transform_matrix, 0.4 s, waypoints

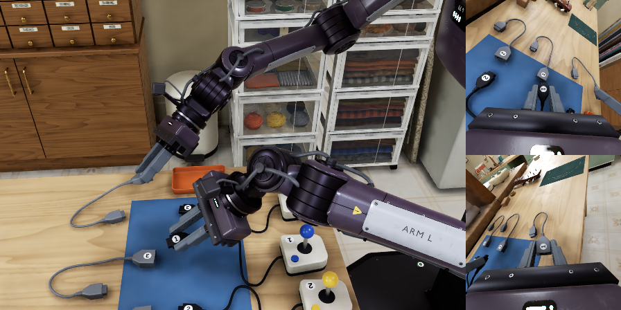R 700 -13 48, 67 49 -55, 34 -87 -36, 29. L 629 165 55, 72 -5 -69, 26 -91 33, 21. Camera 582 693 648, -6 -78 -62, -100 8 0
right matrix: 0.660 0.339 0.670 0.700 -0.057 -0.867 0.495 -0.013 0.749 -0.365 -0.553 0.048; gripper: 0.029
left matrix: 0.644 0.256 0.721 0.629 0.415 -0.908 -0.049 0.165 0.643 0.331 -0.691 0.055; gripper: 0.021

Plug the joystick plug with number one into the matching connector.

right matrix: 0.733 0.153 0.663 0.696 -0.313 -0.789 0.528 -0.002 0.604 -0.595 -0.530 0.059; gripper: 0.000
left matrix: 0.651 0.316 0.690 0.632 0.587 -0.786 -0.195 0.140 0.481 0.532 -0.697 0.070; gripper: 0.000
